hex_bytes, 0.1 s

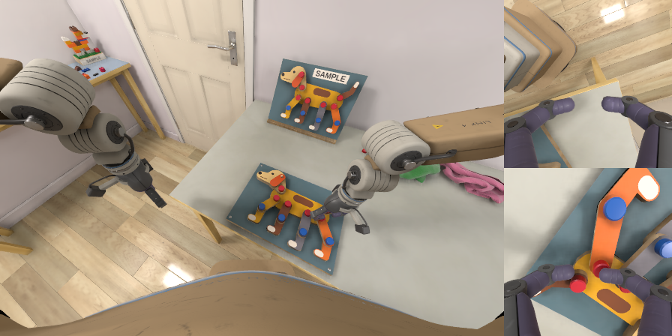R 236 517 191, -2 100 0, -98 -2 -18, 28, tips 0 -24 130, 0 20 126. L -268 432 220, 0 100 0, -71 0 70, 31, tips 0 24 130, 0 -23 131. Base. Head 0 53. Camera 554, 0 80 60, 100 0 0

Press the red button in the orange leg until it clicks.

7FD7EF79F800800800B2F8008008008008008007FA800801800800800C10800800800800800800800800800800800
